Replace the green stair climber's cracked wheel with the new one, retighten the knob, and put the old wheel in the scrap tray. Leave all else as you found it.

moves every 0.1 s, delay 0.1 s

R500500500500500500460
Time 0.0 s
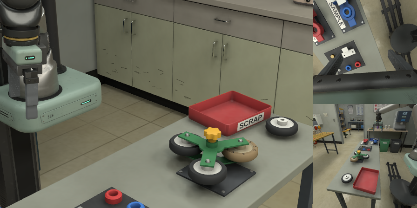C525 R435605474493600496451500587110e415530563

R507500502500500500460
R517501506500500500463
R529502510500499500500
R539503513499498501500
R546503516499497501500
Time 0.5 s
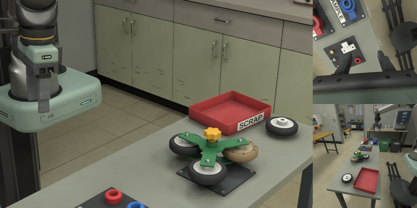C525 R447606478492600495449501586061e419530564

R548503517500497501500
R548503517500497501500
R548504516499497502500
R548503516499497502500
R549503516499496501500
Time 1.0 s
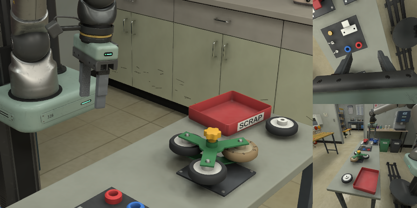C525 R473608487490599493444500583061e428532564

R548503516499496501500
R547503517499497501500
R548504516499497501500
R548504517499497501500
R548503517499497501500
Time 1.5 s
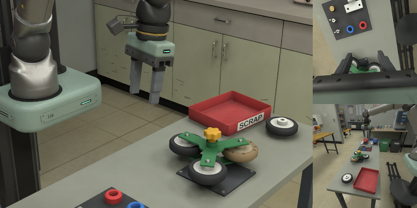C525 R500610497488599491439500579061e441537563

R548503516499496501500
R547503515499497501500
R546504515500498501500
R539503514500498500500
R529502510
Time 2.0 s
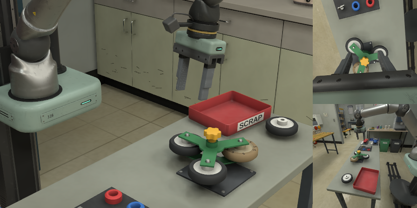C525 R524611505487598489435500576061e457548561

R516500506
R506501502
hold
hold
R504511504501498498500
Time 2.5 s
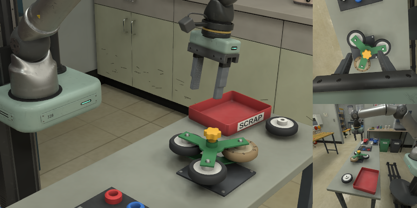C525 R529612506487599489435500576061e460550561

R509523509503496496500
R512536512507493494500
R512542513508492492500
R508537509506494493500
R504526505504496496500
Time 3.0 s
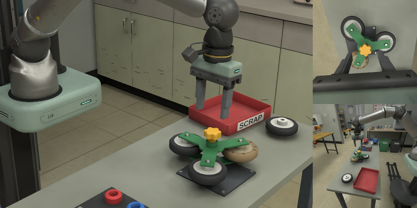C525 R534629512498600498427500568061e459551558

R502514502
hold
hold
hold
R499509499
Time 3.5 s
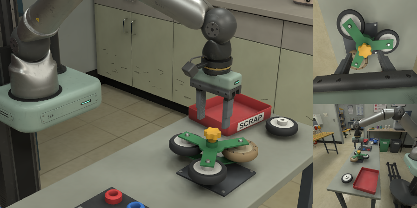C525 R535633513500600500426500567061e459552557

R499517499
R500521499
R500520500
R500515500
R500508500
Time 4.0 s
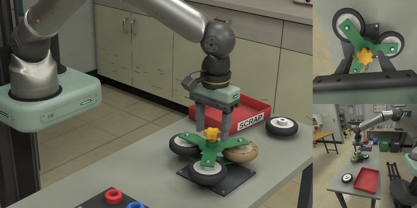C525 R534643512500600500426500567061e460555555

hold
hold
R500500500500500499460
R500500500500500499460
R500500500500500500460
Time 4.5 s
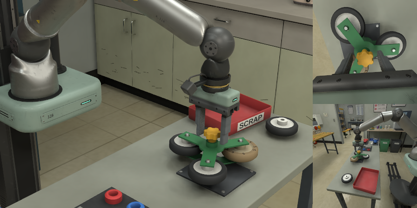C525 R534643512501600500426500567036e460555555

R500500500500500500464
hold
hold
R500500500500485500500
R500500500500468500500
R500500500500456500500
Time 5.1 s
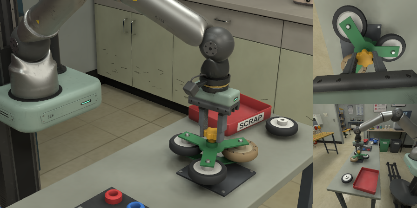C525 R534643512501600500413501549036e459555554

R500500500500451500500
R499500500500448500500
R499500500500448500500
R499500500500448500500
R498500500500450500500
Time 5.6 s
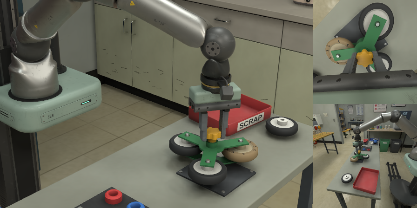C525 R535643512500600500410500456036e456558548

R498500500500459500500
R498500500500470500500
R498500500500483500500
hold
hold
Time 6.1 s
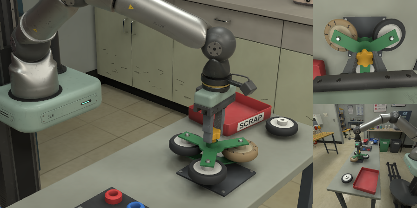C525 R535643513500600500440500420036e454560545

R497500500500500500514
hold
hold
hold
R501500500500503500500
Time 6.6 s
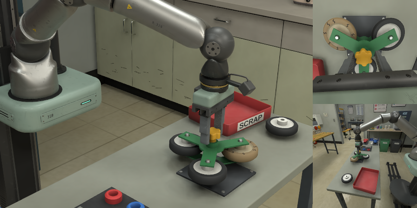C525 R534643512500600500440500420050e454559545

R500500500500514500500
R500500500500528500500
R500500500500541500500
R500500500500549500500
R500500500500552500500
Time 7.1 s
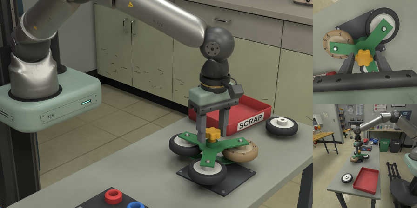C525 R534643512500600500406500467050e456557549

R500500500500553500500
R500500500500553501500
R500500500500553501500
R500500500500553500500
R500500500500554500500
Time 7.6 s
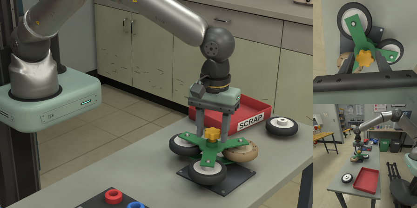C525 R534643512500600500421500562050e460555555

R500500500500554500500
R500500500500553500500
R500500500500553500500
R500500500500553501500
R500500500500553501500
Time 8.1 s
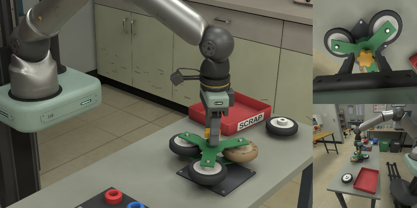C525 R534643512500600500511500599050e464554561

R500500500500553500500
R500500500500553500500
R500500500500553500500
R500500500500553500500
R500500500500553500500
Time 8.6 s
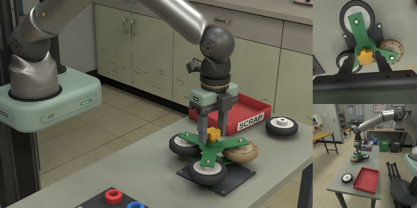C525 R534643512500600500590500544050e468554566

R500500500500553500500
R500500500500553500500
R500500500500554500500
R500500500500553500500
R500500500500553500500
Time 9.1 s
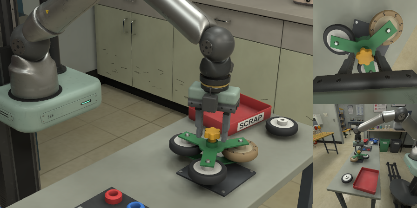C525 R534643512500600500585500447050e473555572

R500500500500553500500
R500500500500553500500
R500500500500553500500
R500501500500553500500
R500500500500552500500
